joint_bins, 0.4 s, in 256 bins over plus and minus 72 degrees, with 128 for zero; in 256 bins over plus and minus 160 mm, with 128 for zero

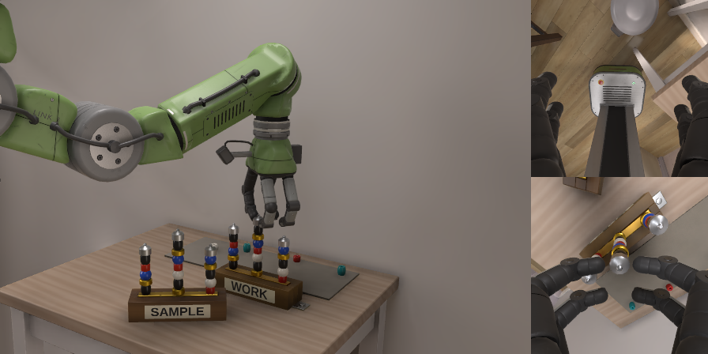R joints 62 -15 71 56 120 147 48, 276 -561 944, 0 0 -100, 98 18 0, 25, tips 18 -21 131, 18 20 130, -18 20 131, -18 -20 131. L joints -29 -12 81 44 119 150 -123, 459 -10 987, 0 0 -100, 0 -100 0, 126, tips 18 74 147, 18 -74 147, -18 -74 147, -18 74 147. Torso joints 755. Base. Camera -658 -377 1253, 96 -18 -23, -18 -98 3

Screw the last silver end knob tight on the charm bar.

124 121 142 116 136 118 56 51 128 128 128 128 128 128 128 128 128 128 128 128 128 128 128 128 128 128 128 255 128 128 128 128 128 128 128 128 128 128 128 128 128 128 128 128
